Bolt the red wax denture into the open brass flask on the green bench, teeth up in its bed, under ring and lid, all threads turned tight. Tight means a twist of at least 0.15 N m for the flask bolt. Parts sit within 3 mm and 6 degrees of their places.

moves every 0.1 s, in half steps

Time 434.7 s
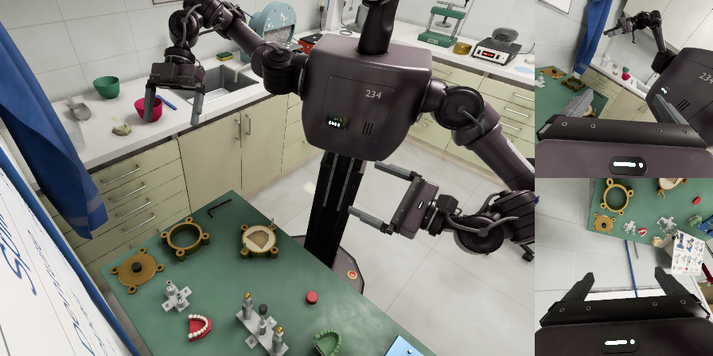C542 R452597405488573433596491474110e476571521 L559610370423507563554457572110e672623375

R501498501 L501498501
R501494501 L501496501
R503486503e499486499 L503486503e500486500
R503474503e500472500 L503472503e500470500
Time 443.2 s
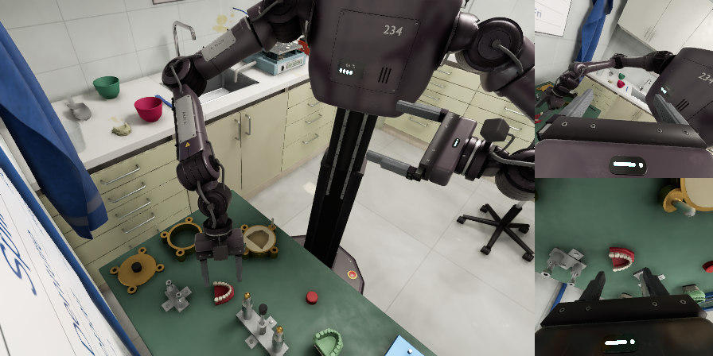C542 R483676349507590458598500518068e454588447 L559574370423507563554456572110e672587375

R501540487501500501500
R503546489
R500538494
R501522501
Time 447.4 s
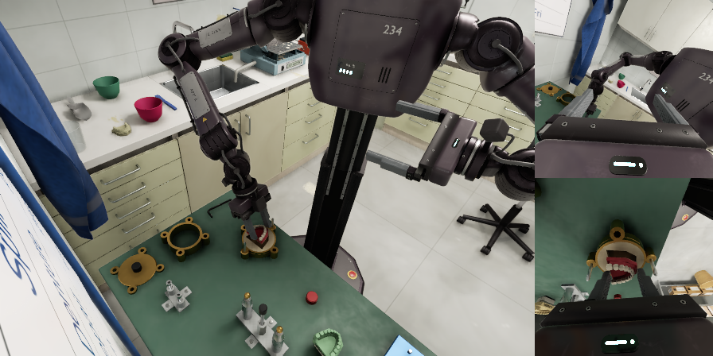C542 R507675388531591473566500575048e448579465 L559574370423507563554456572110e672587375

hold
R500498503
hold
hold
hold
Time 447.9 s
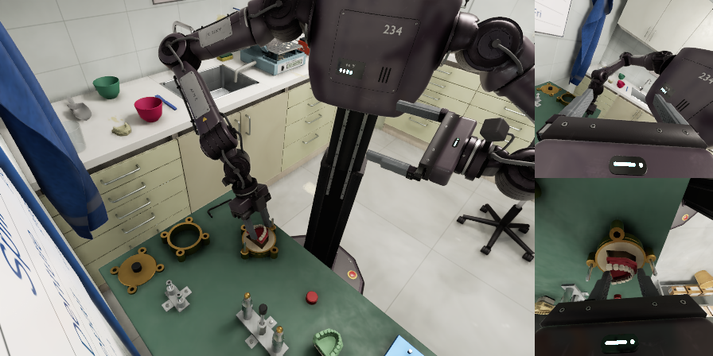C542 R507675388531591472566500575048e448579465 L559574370423507563554456572110e672587375

R501512499500502500500
R501524499
R501526501
R500520503500502500509
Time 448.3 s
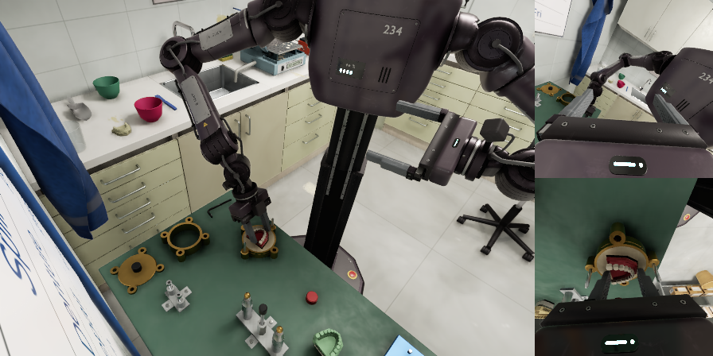C542 R507679387531591472567500574048e449581464 L559574370423507563554456572110e672587375

R503510503
R501502501
hold
hold
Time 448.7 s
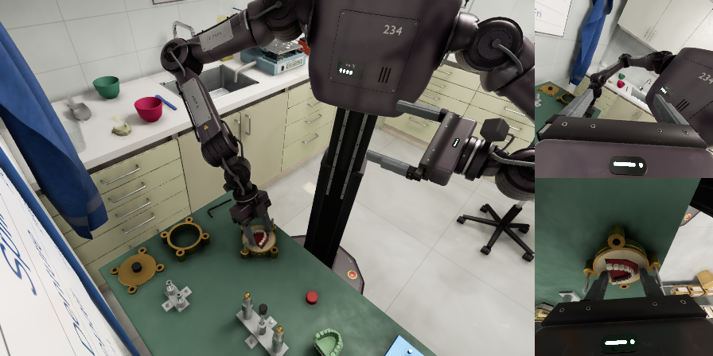C542 R507680387531591472567500574057e449582464 L559574370423507563554457572110e672587375

hold
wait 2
R500476503
R499452501
R490444502501508501500
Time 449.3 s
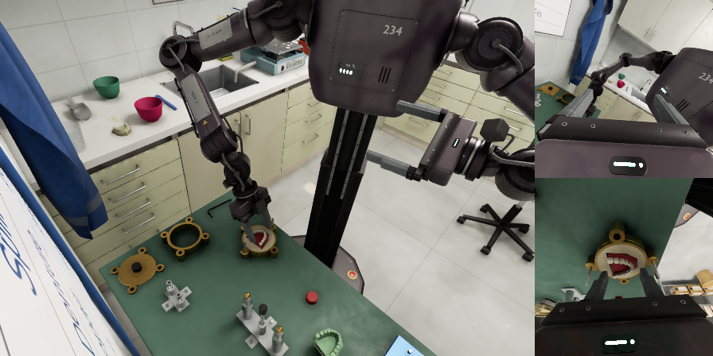C542 R507675387531591472567500574057e448580465 L559574370423507563554456572110e672587375

R477448503504518501540
R466464503507526501540
R460484504509530503540
R459494505507532504540
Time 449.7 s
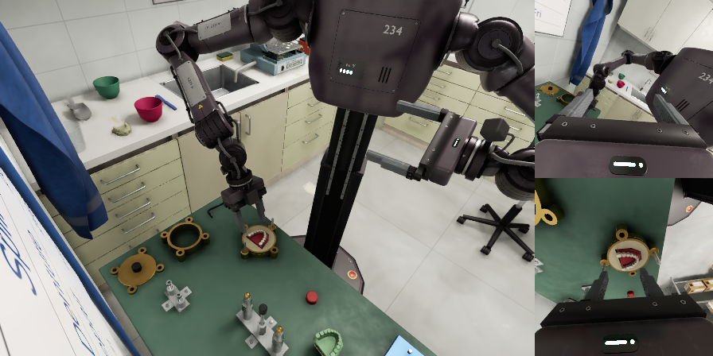C542 R500668388524593471580498560057e447575467 L559574370423507563554457572110e672587375

R458494504504534504540
R458494504504534504540
R459496505504534504527
R459498505503534503500
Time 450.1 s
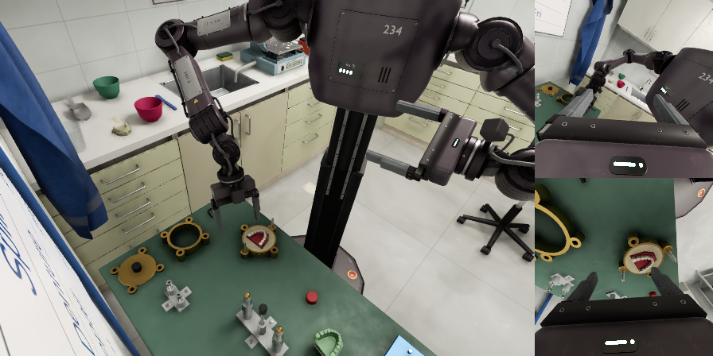C542 R490667388514594470593498537097e446572470 L559574370423507563554456572110e672587375

R459500505503534503500
R458500504503536503500
R458502504500534503500
R458504504499534504500
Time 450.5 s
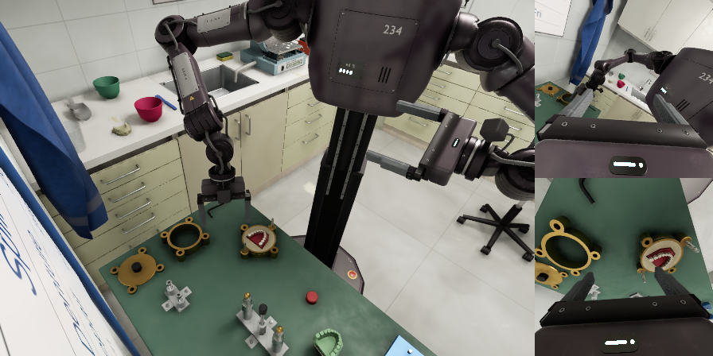C542 R481667389504595469599500511110e446570472 L559574370423507563554456572110e672587375

R458506504499534504500
R458508504497534503500
R458508504497534503500
R459510505497534503500
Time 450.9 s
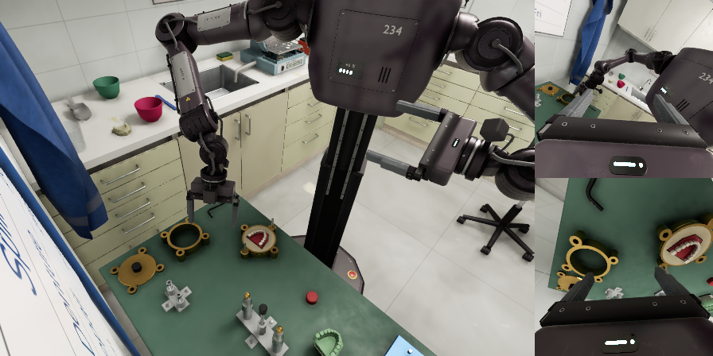C542 R472669389495595468599502488110e446569474 L559574370423507563554456572110e672587375

R459510505494534503500
R459510505493534502500
R458510504493534502500
R460510504492534503500
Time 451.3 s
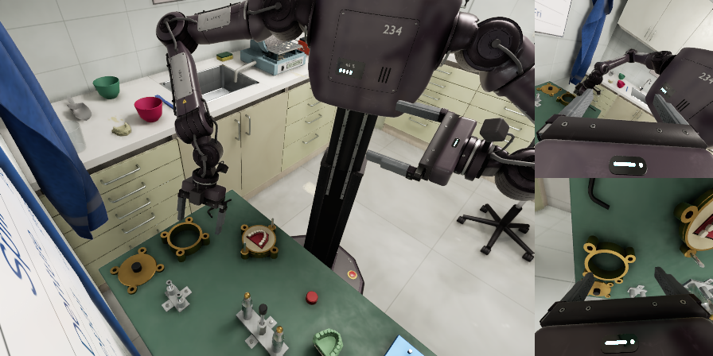C542 R461671390483593467591502459110e446569475 L559574370423507563554456572110e672587375

R460508504492532503500
R462508505492530503500
R468508505493526502500
R483504503496516501500
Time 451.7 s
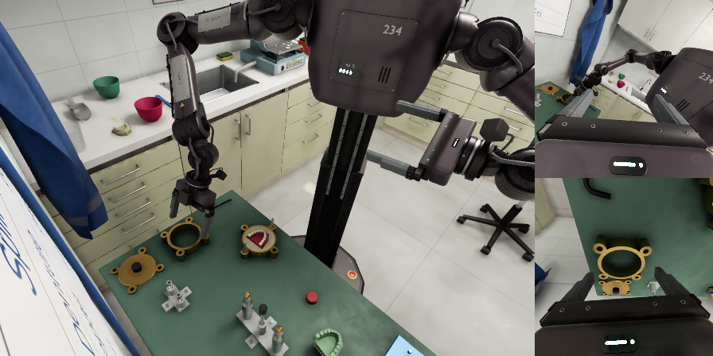C542 R453674390474591466579500439110e447570476 L559574370423507563554456572110e672587375

R494498500
R501498501
hold
hold
hold
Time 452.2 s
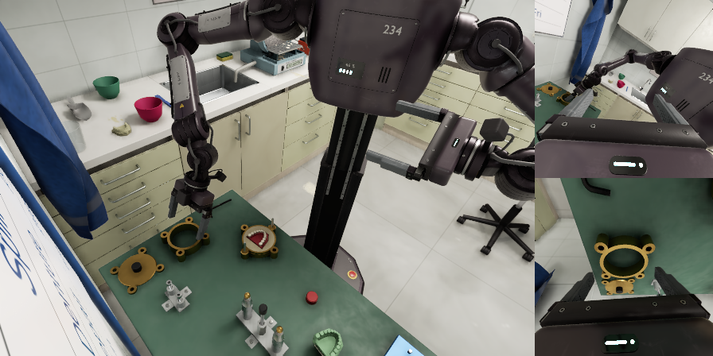C542 R452674390473590466578500437110e447570476 L559574370423507563554456572110e672587375

R497514494
R493532487e501520479
R494540492
R497536494
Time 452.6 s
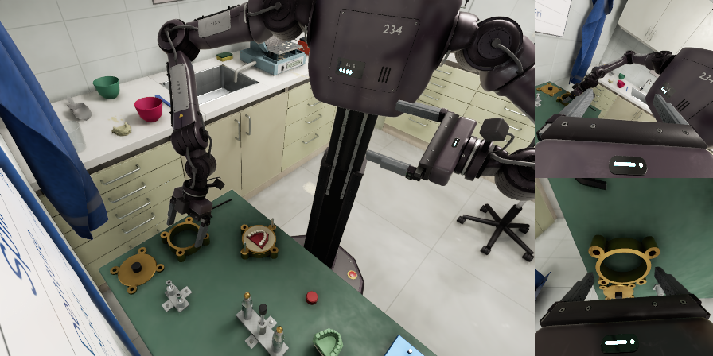C542 R451681388473590467578500437110e447573473 L559574370423507563554456572110e672587375

R500536500500502500500
R501530501
R503516503
R503504503
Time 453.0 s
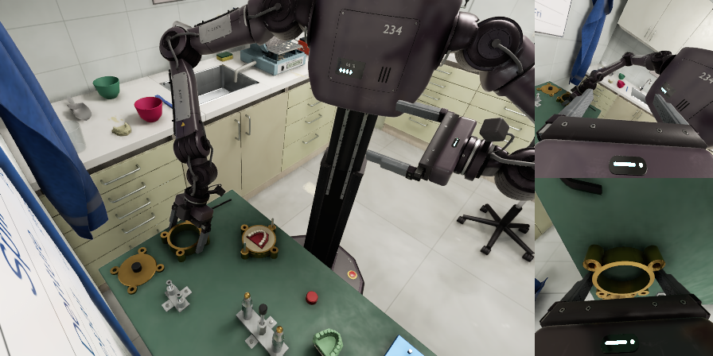C542 R451686388473590467577500437110e448577471 L559574370423507563554456572110e672587375

hold
R500498503500500500460
R501498501500500500460
R500498500500500500460
hold
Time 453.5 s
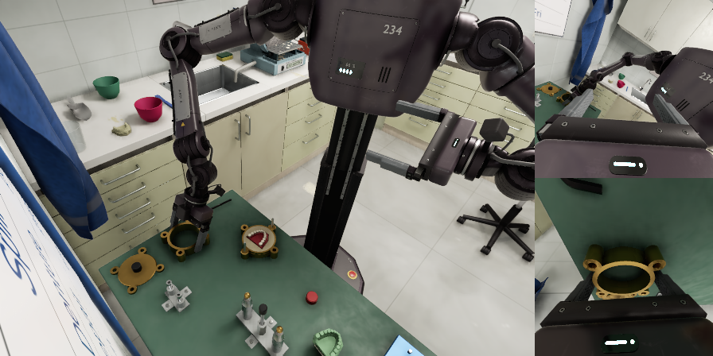C542 R451686388473590467577500437099e448577471 L559574370423507563554456572110e672587375

R501498501500500500460
R501498501500500500490
R501498501500500500490
R501498501500500500490
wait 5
R504476501500498500500
R513452501500494500500
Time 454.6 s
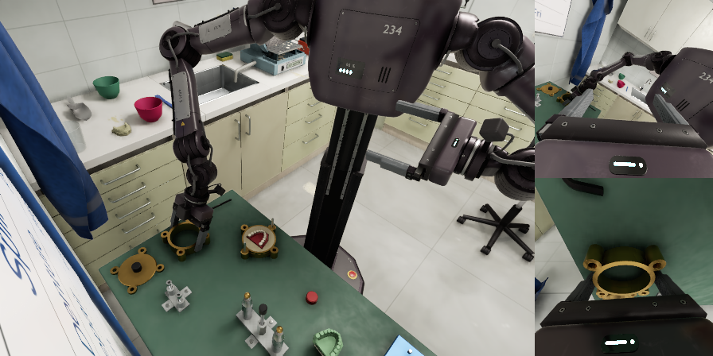C542 R451685388473591467578500437099e448576471 L559574370423507563554456572110e672587375

R535436498500484500500
R562430499501474499500
R576434499503468497500
R578444500504466499500
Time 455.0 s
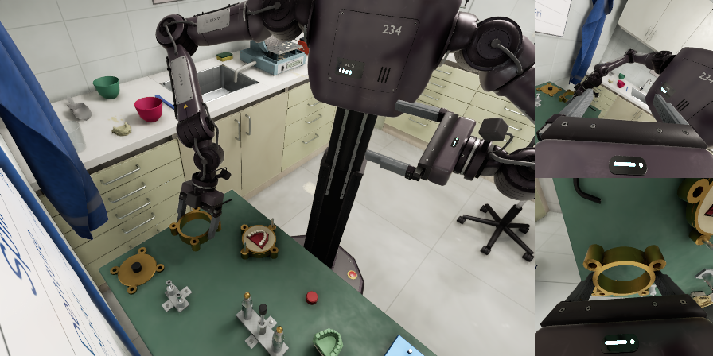C542 R462671388481591464588500452099e446570474 L559574370423507563554456572110e672587375

R576456499503466500500
R576464496500466500500
R576476499499468499500
R575484500499468499500
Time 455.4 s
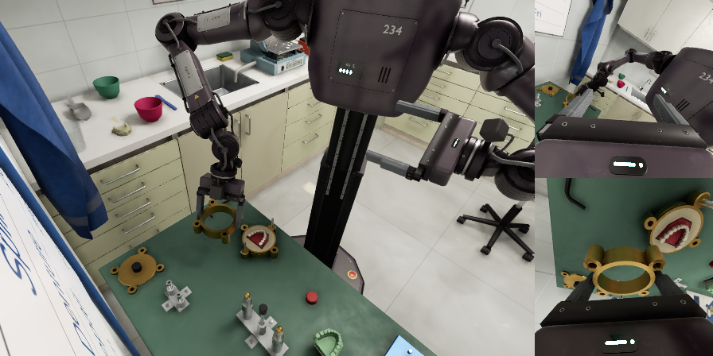C542 R479664387490592462597500476099e446569474 L559574370423507563554456572110e672587375

R575492500499466499500
R578496500497466500500
R578500500496466499500
R574504501496468499500
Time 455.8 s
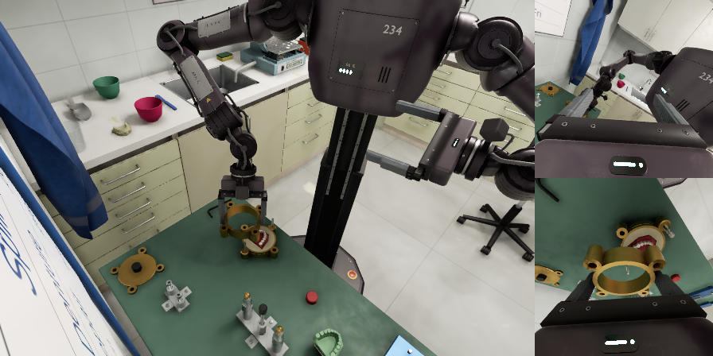C542 R496664387501591459600500502099e447574471 L559574370423507563554456572110e672587375

R561510500494474500500
R545514502494480500500
R524508504
R507500501500498500500
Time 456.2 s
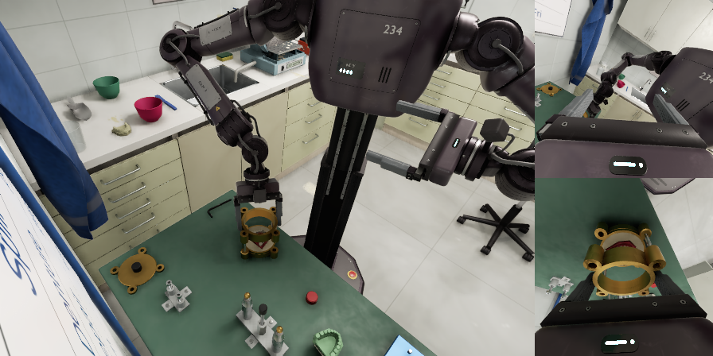C542 R506667387508590457598500517099e448578469 L559574370423507563554456572110e672587375

hold
hold
hold
hold
R501504504
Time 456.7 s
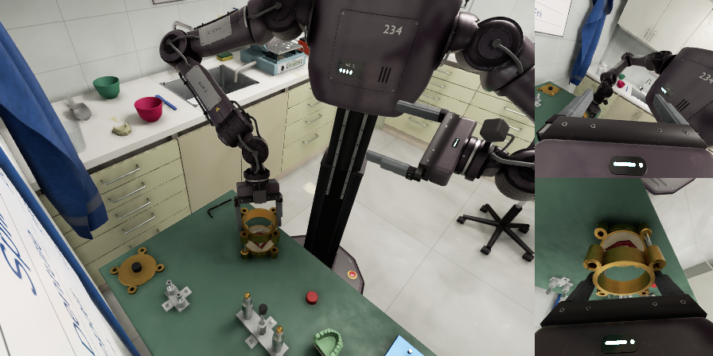C542 R505667386508590458598500517099e448578469 L559574370423507563554456572110e672587375

R500514503501500501500
R500518503
R501518501
R500528503
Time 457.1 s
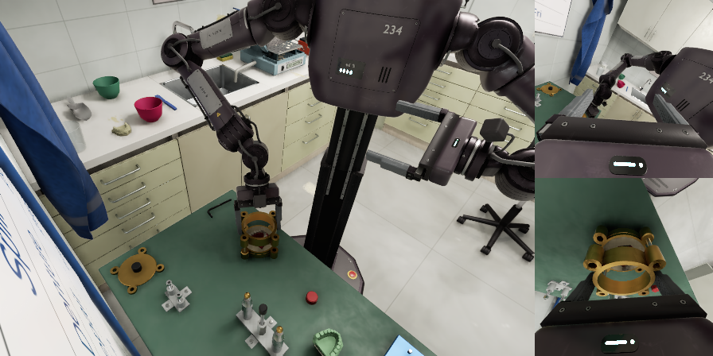C542 R505672386507591459598500517099e449581468 L559574370423507563554456572110e672587375

R500534503
R500528503
R501520501500500500511
R501510501
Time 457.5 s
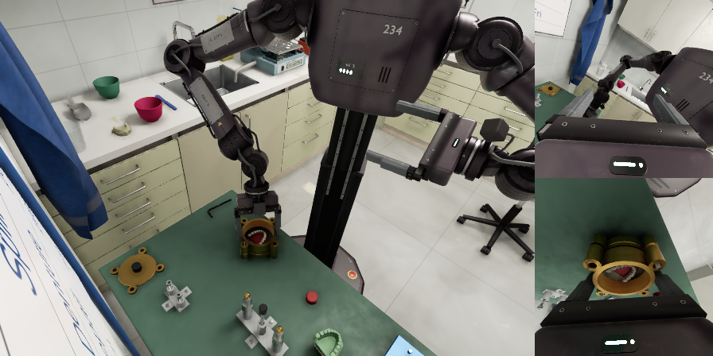C542 R505679386507591459598500517099e451584467 L559574370423507563554456572110e672587375

hold
hold
hold
hold
hold
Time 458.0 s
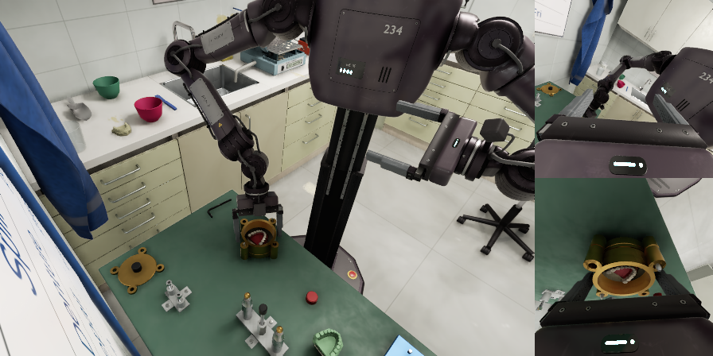C542 R505679386507591459598500517110e451584467 L559574370423507563554456572110e672587375

hold
R501476504
R499452501500498500460
R483440497502492507460
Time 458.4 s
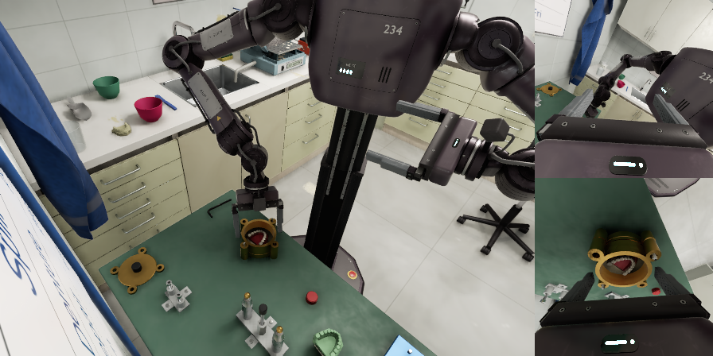C542 R505673386507591459598501519110e450581468 L559574370423507563554457572110e672587375

R470440493503486514460
R455450490505480518500
R443462487507476521460
R440474487509474522460
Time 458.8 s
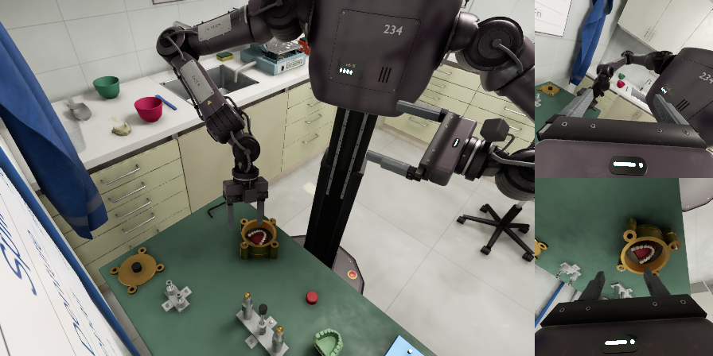C542 R494662383500593463593514535070e447576467 L559574370423507563554456572110e672587375

R442482486508472524472
R442490486509472522500
R442496486510472524500
R442498486512472522500e495494473
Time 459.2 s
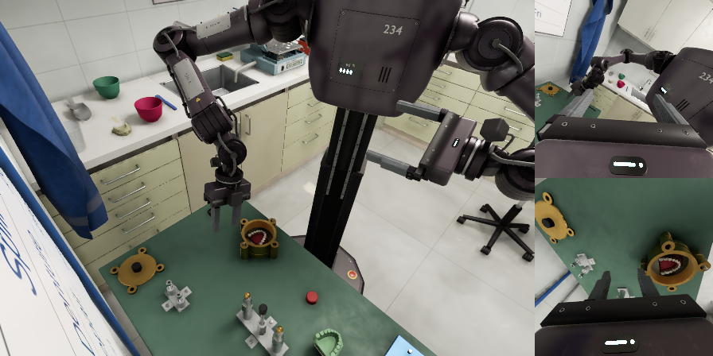C542 R481661380491595469579526555042e446574463 L559574370423507563554457572110e672587375

R442500488510472521500
R440502487510472521500
R442504486513472521500
R443506487513472521500
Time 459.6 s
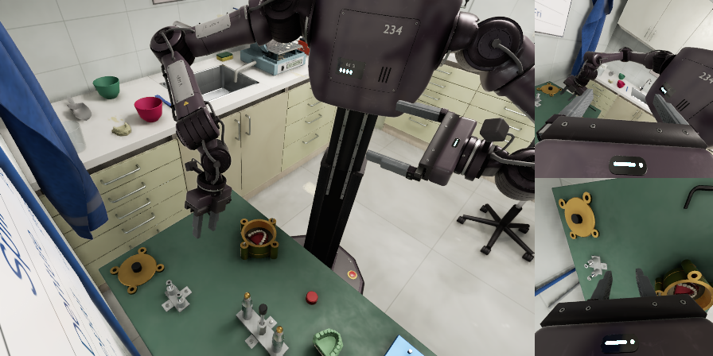C542 R467662376482595475560531574042e446573458 L559574370423507563554456572110e672587375

R443508487515472520500
R440510487515472520500
R440514487515472520500
R440518487516472518500
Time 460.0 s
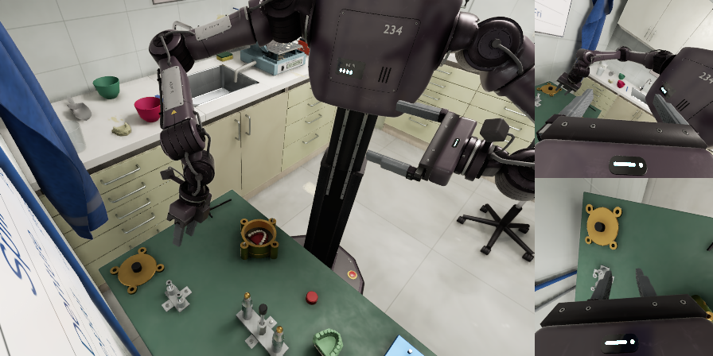C542 R454665373473594481538529588042e446574453 L559574370423507563554456572110e672587375

R443520487516472518500
R442518486516472518500
R443518487517474517500
R450516488517476514500
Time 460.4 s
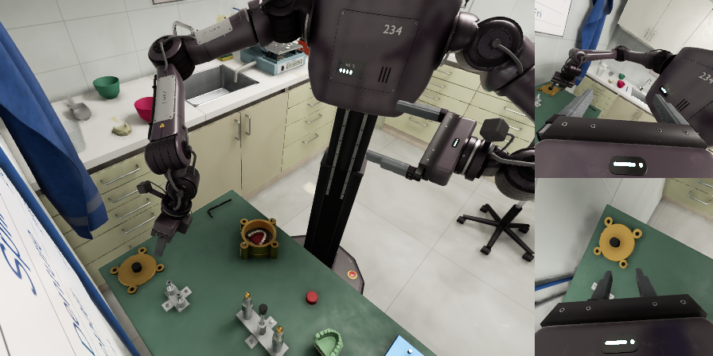C542 R441670369465593487515520597042e448575447 L559574370423507563554456572110e672587375

R460516489514478511500e502476452
R463516489512480511500e502448432
R456512491513480512500e508440422
R455512492516480512500e518448420
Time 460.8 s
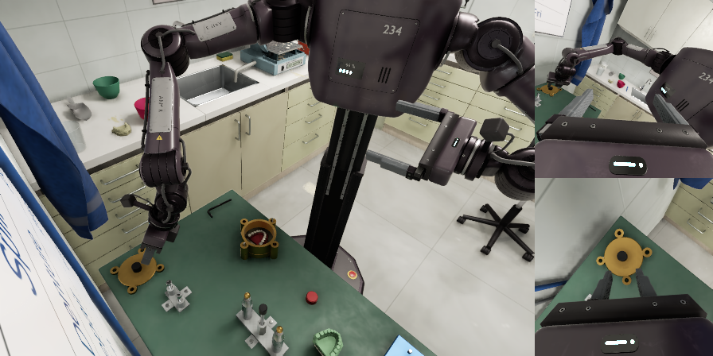C542 R432673366458590490498510599042e449566434 L559574370423507563554456572110e672587375

R453512494517480511500e525458425
R457512495516482510500e533472426
R472506498510488507500e525486451
R490500502
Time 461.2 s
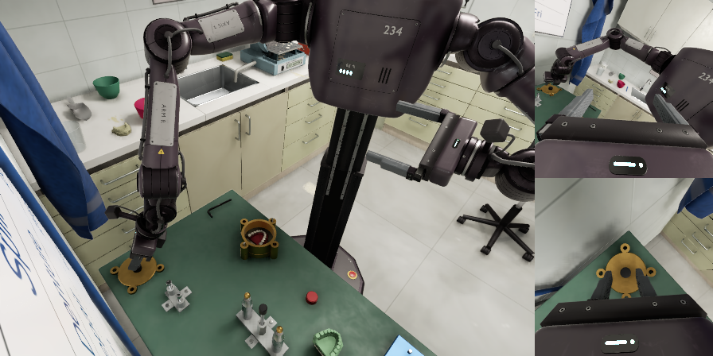C542 R424675364454589494487500599042e454559421 L559574370423507563554456572110e672587375

hold
hold
hold
hold
hold
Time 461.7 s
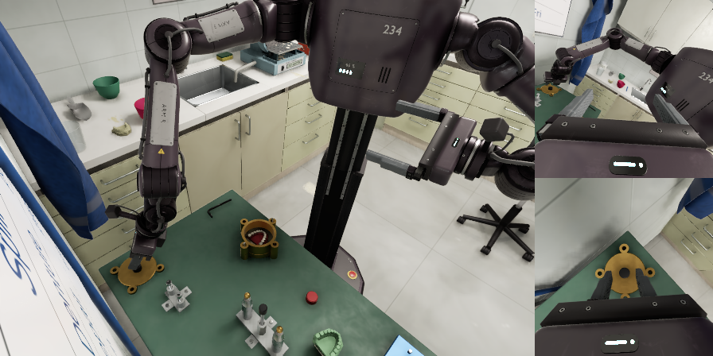C542 R424676365454589494487500599042e454559421 L559574370423507563554457572110e672587375

hold
hold
hold
R501498504
hold
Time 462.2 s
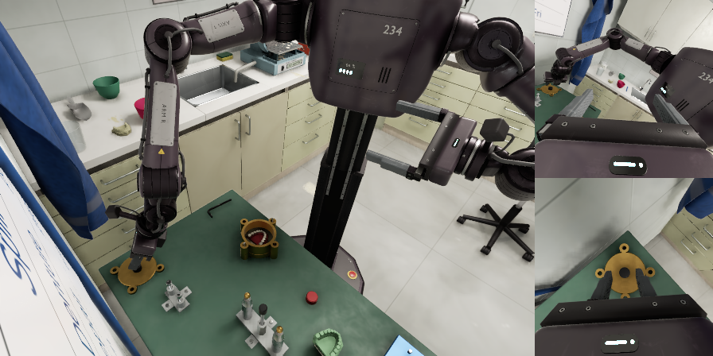C542 R424676365454589494487500599042e454559421 L559574370423507563554456572110e672587375

hold
R493518502
R487538502
R490544502
